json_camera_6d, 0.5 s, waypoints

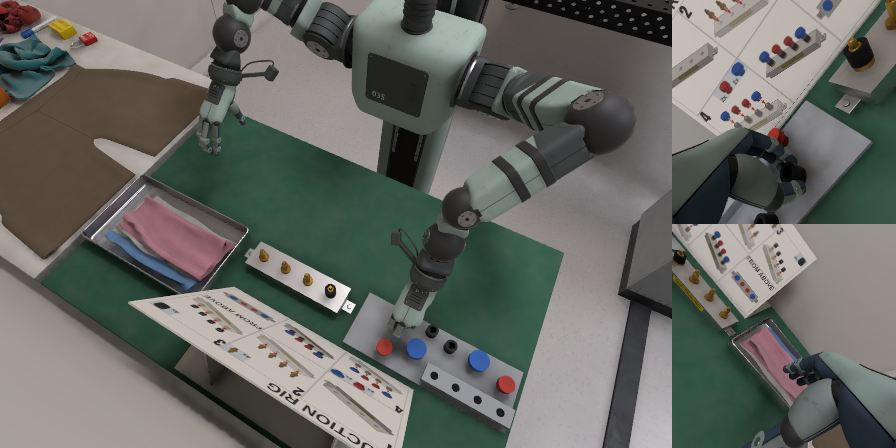R -231 -189 853, 2 52 86, -50 74 -44, 81, tips 12 -11 103, 18 88 105, 4 90 105, -11 90 102. L 129 190 792, 1 53 85, 50 -74 45, 15, tips 12 -26 104, 20 -53 105, 5 -53 105, -8 -34 48. Base. Camera 802, -1 -52 -85
{"right": {"position": [-0.231, -0.189, 0.853], "rotation": [0.865, 0.422, -0.270, -0.501, 0.745, -0.440], "gripper": 0.081, "thumb": [0.012, -0.011, 0.103], "index": [0.018, 0.088, 0.105], "middle": [0.004, 0.090, 0.105], "ring": [-0.011, 0.090, 0.102]}, "left": {"position": [0.129, 0.190, 0.792], "rotation": [-0.868, -0.414, 0.274, 0.496, -0.741, 0.453], "gripper": 0.015, "thumb": [0.012, -0.026, 0.104], "index": [0.020, -0.053, 0.105], "middle": [0.005, -0.053, 0.105], "ring": [-0.008, -0.034, 0.048]}, "base": [0.000, 0.000, 0.000]}

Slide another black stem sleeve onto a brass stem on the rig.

{"right": {"position": [-0.231, -0.190, 0.853], "rotation": [0.865, 0.418, -0.279, -0.502, 0.741, -0.446], "gripper": 0.081, "thumb": [0.012, -0.011, 0.103], "index": [0.018, 0.089, 0.104], "middle": [0.004, 0.089, 0.105], "ring": [-0.011, 0.090, 0.102]}, "left": {"position": [0.096, 0.152, 0.760], "rotation": [-0.868, -0.414, 0.275, 0.496, -0.741, 0.453], "gripper": 0.000, "thumb": [0.014, -0.038, 0.101], "index": [0.019, -0.047, 0.103], "middle": [0.005, -0.049, 0.103], "ring": [-0.009, -0.036, 0.047]}, "base": [0.000, 0.000, 0.000]}
